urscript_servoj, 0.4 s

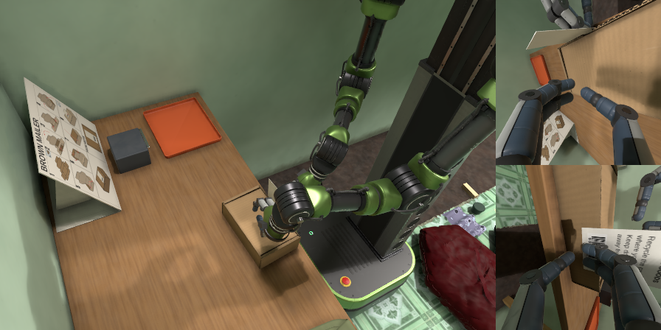R joints -41 -13 108 -13 -77 38, 468 -18 41, 88 6 -47, 47 3 88, 11, tips 0 -14 146, 12 14 147, -12 13 147. L joints -9 19 90 7 -100 -93, 574 27 124, -7 -73 -68, 27 64 -72, 9, tips 0 12 143, 12 -13 145, -12 -14 145. Torso joints 652. Base. Camera 915 513 1019, -34 -56 -76, -88 46 5
servoj([-0.7081, -0.2345, 1.8811, -0.2320, -1.3383, 0.6553]) # right
rq_move(233) # right
set_thumb([0.000, -0.014, 0.146]) # right
set_index([0.012, 0.014, 0.147]) # right
set_middle([-0.012, 0.013, 0.147]) # right
servoj([-0.1561, 0.3310, 1.5719, 0.1261, -1.7526, -1.6307]) # left
rq_move(238) # left
set_thumb([0.000, 0.012, 0.143]) # left
set_index([0.012, -0.013, 0.145]) # left
set_middle([-0.012, -0.014, 0.145]) # left
set_torso([0.652])
set_base([0.000, 0.000, 0.0000])

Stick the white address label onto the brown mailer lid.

servoj([-0.7072, -0.2341, 1.8785, -0.2322, -1.3361, 0.6554]) # right
rq_move(232) # right
set_thumb([0.000, -0.015, 0.146]) # right
set_index([0.012, 0.015, 0.147]) # right
set_middle([-0.012, 0.014, 0.147]) # right
servoj([0.0239, 0.1769, 1.7395, 0.4363, -1.5428, -2.1532]) # left
rq_move(221) # left
set_thumb([0.000, 0.018, 0.145]) # left
set_index([0.012, -0.017, 0.147]) # left
set_middle([-0.012, -0.016, 0.146]) # left
set_base([0.000, 0.000, 0.0004])
